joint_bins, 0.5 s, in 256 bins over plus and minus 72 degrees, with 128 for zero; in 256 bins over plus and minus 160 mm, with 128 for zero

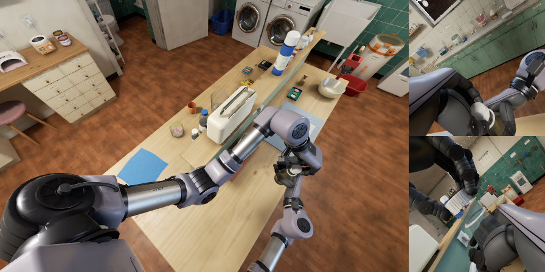R joints 12 -10 68 -95 39 162, 589 29 291, 18 97 -16, 98 -17 7, 0, tips 15 37 121, 21 54 123, 5 43 119, -11 48 120, -32 66 109. L joints 39 -12 81 -158 98 131, 576 -21 376, 1 -3 -100, -47 88 -3, 29, tips 15 -23 124, 22 -66 125, 5 -68 126, -12 -60 122, -31 -61 109. Torso joints 763. Base. Camera 204 51 921, 34 39 -86, 75 -66 0

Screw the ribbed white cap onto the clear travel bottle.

128 128 128 128 128 128 0 128 128 128 128 128 128 128 128 128 128 128 128 128 128 128 126 128 127 128 125 126 36 128 128 128 128 128 128 128 128 128 128 128 128 128 128 128 128 128 128 128
